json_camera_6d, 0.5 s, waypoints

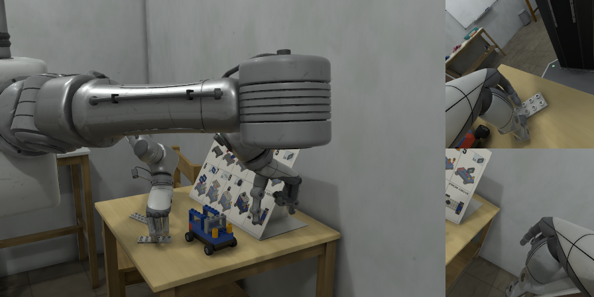R 112 140 939, -4 94 33, 88 -12 45, 56, tips 11 2 134, 16 100 136, 7 47 80, -11 43 71. L -192 256 1233, 0 97 25, -4 -25 97, 11, tips 16 -31 123, 18 -69 123, 7 -47 80, -11 -43 71. Base. Camera 566, 0 -97 -25
{"right": {"position": [0.112, 0.140, 0.939], "rotation": [-0.469, -0.305, 0.829, 0.882, -0.123, 0.454], "gripper": 0.056, "thumb": [0.011, 0.002, 0.134], "index": [0.016, 0.100, 0.136], "middle": [0.007, 0.047, 0.080], "ring": [-0.011, 0.043, 0.071]}, "left": {"position": [-0.192, 0.256, 1.233], "rotation": [-0.999, 0.008, -0.038, -0.038, -0.253, 0.967], "gripper": 0.011, "thumb": [0.016, -0.031, 0.123], "index": [0.018, -0.069, 0.123], "middle": [0.007, -0.047, 0.080], "ring": [-0.011, -0.043, 0.071]}, "base": [0.000, 0.000, 0.000]}

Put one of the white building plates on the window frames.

{"right": {"position": [0.112, 0.140, 0.939], "rotation": [-0.469, -0.305, 0.829, 0.882, -0.123, 0.454], "gripper": 0.055, "thumb": [0.011, 0.002, 0.134], "index": [0.016, 0.100, 0.136], "middle": [0.007, 0.047, 0.080], "ring": [-0.011, 0.044, 0.071]}, "left": {"position": [-0.192, 0.257, 1.234], "rotation": [-0.999, 0.009, -0.037, -0.039, -0.254, 0.967], "gripper": 0.000, "thumb": [0.017, -0.036, 0.123], "index": [0.018, -0.066, 0.124], "middle": [0.007, -0.047, 0.080], "ring": [-0.011, -0.043, 0.071]}, "base": [0.000, 0.000, 0.000]}
